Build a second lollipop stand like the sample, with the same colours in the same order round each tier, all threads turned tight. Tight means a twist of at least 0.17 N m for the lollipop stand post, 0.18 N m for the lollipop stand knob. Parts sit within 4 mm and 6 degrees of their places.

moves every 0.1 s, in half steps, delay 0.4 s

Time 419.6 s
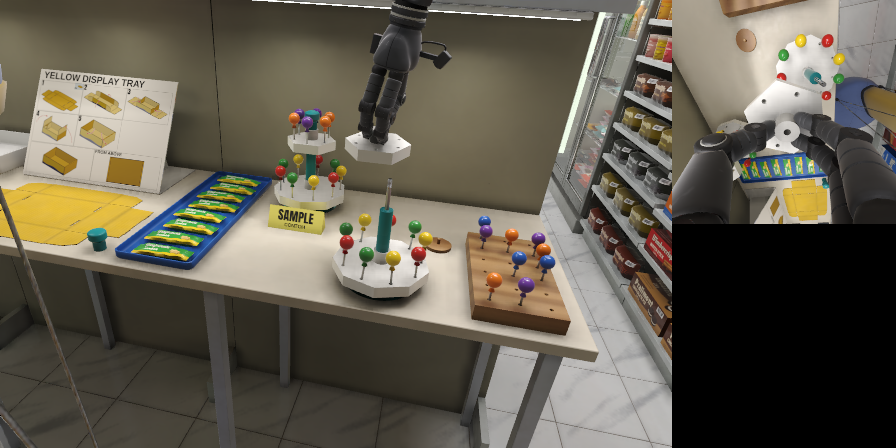C528 R525557447487599507457500410018t500480675i515521678m485520677e547381378

R499496497
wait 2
R501496484
R505496466498502499500
R509496450496504501500
R511496443494504500500
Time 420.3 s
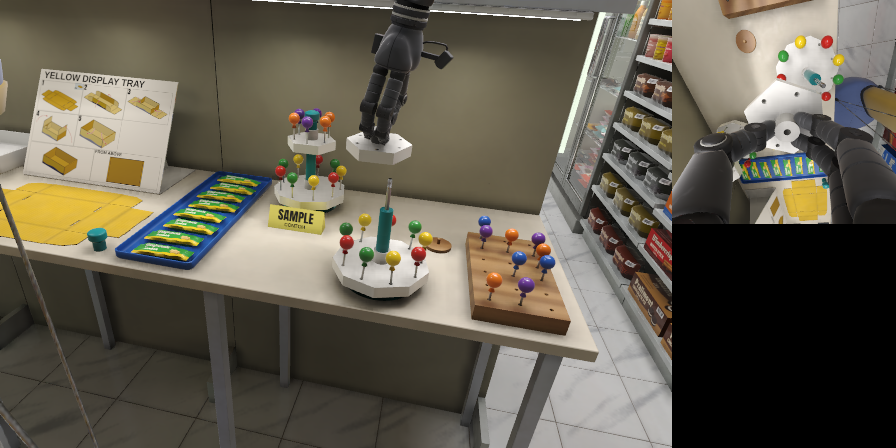C528 R526557447487599507456500410018t500480675i515521678m485520677e547381377

R511498444
R508500452496502499500
R507504462
R505510472t500524489i500477490
R501514484
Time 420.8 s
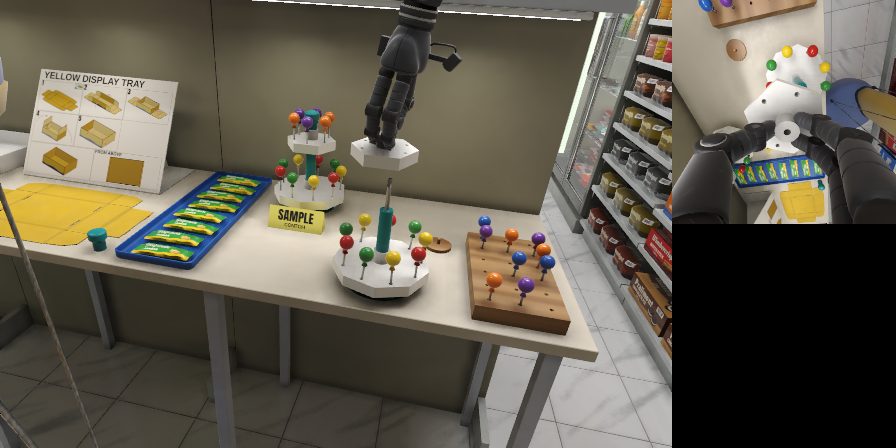C528 R528557438487599504455498411018t500480675i515521678m485520677e546378374

R499516489
R498510493
hold
hold
hold
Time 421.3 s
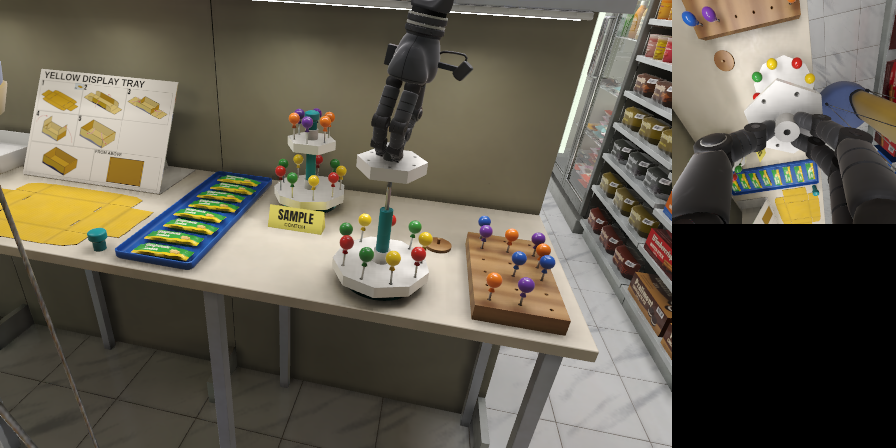C528 R530559430487599503454496411018t500480675i515521677m485520677e546377372

R499498497
R498504499
R498508499
R499508497500502500500
R499508497
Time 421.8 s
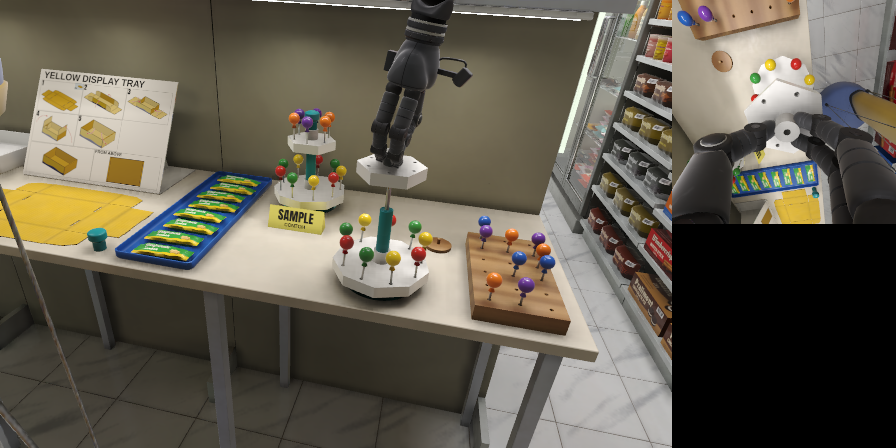C528 R530561429487599503454496411018t500480675i515521677m485519677e547379373

R499506497500500500500
R499506497
R498506499
R498508499
R499508497
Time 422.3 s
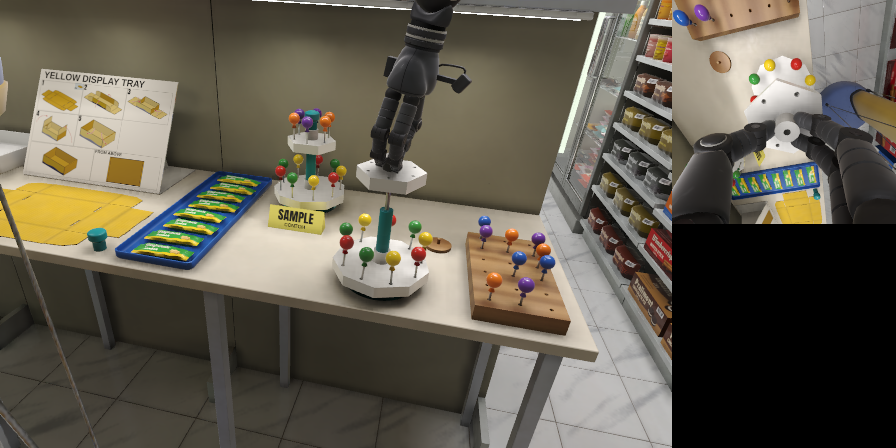C528 R530564429487599503453496412018t500480675i515521677m485519677e548381374

R497508497
R497508497
R499508497
R499508497
R497508497
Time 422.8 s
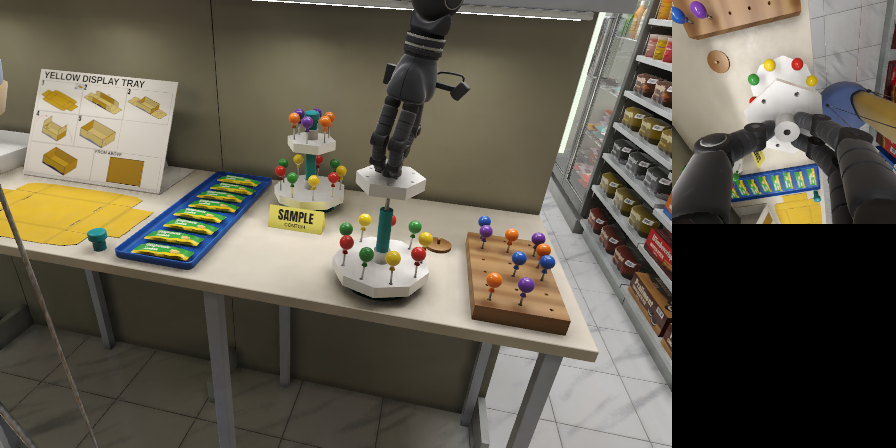C528 R530566429487599502453496412018t500480675i515521677m485519677e549383375

R497508497e506514513
R499508497
R499508497
R499508497
R499506497
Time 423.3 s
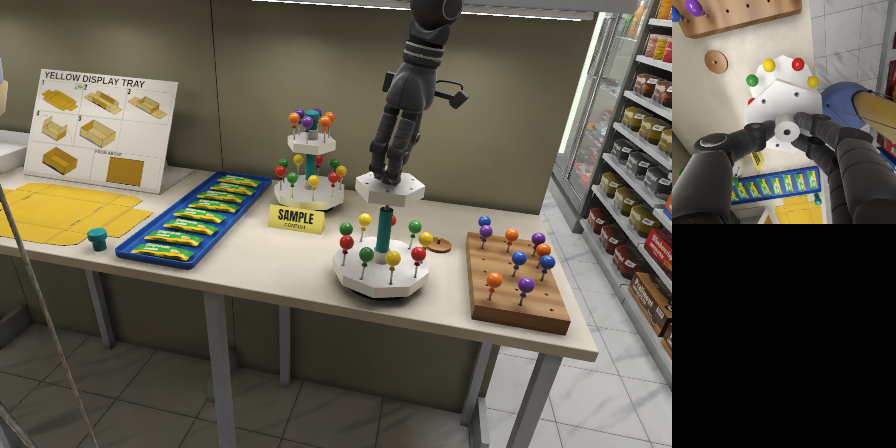C528 R530570429487599502453496412018t500480675i515521677m485519677e551387376

R499506497
R499508497
R499508497
R499508497
R497508497
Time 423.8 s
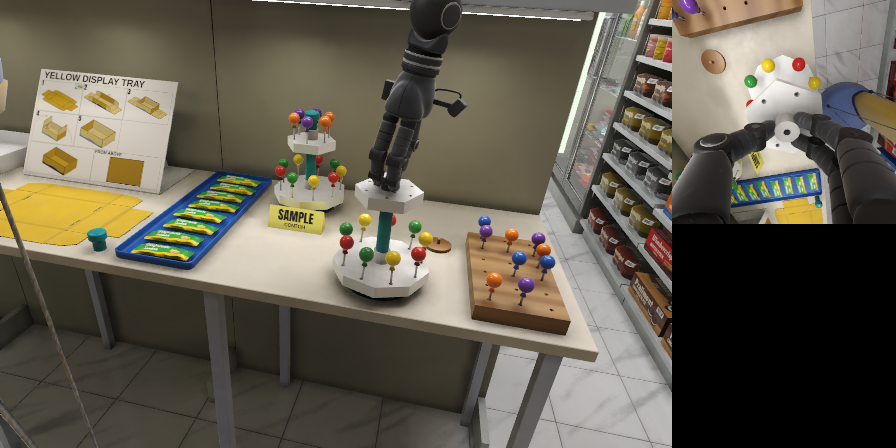C528 R530573429487599502453496412018t500480675i515521677m485519677e552389377

R497508497
R498508499
R498508499
R499504497
R499496497
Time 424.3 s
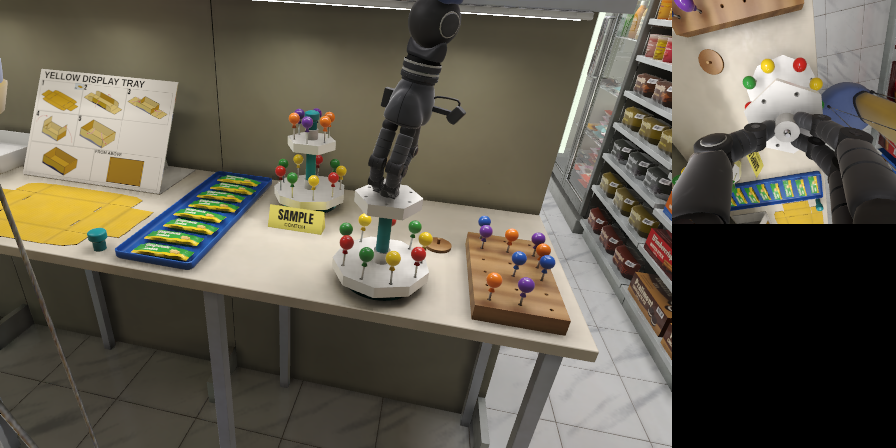C528 R530576429487599502453496412018t500480675i515521677m485519677e554392378

hold
hold
hold
hold
hold
